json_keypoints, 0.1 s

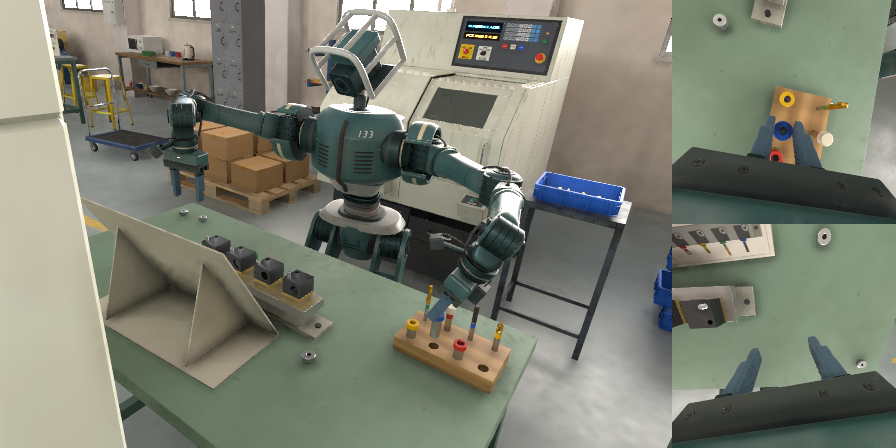R 439 -313 182, 0 -1 -100, 0 -100 1, 66. L 549 397 117, -8 -41 -91, -98 19 0, 25. Base. Camera 1327 496 631, -84 -36 -41, -41 91 6
{"right": {"points": [439.1, -312.3, 301.8, 439.1, -270.4, 181.5, 438.9, -356.1, 182.2]}, "left": {"points": [558.5, 446.6, 226.3, 527.2, 401.5, 117.2, 571.5, 392.8, 117.5]}, "base": [0.0, 0.0, 0.000]}

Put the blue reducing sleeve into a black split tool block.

{"right": {"points": [439.1, -312.2, 301.9, 439.1, -270.3, 181.6, 438.9, -356.0, 182.3]}, "left": {"points": [544.7, 419.2, 251.7, 524.9, 374.5, 140.9, 556.4, 366.4, 143.4]}, "base": [0.2, 0.2, 0.000]}
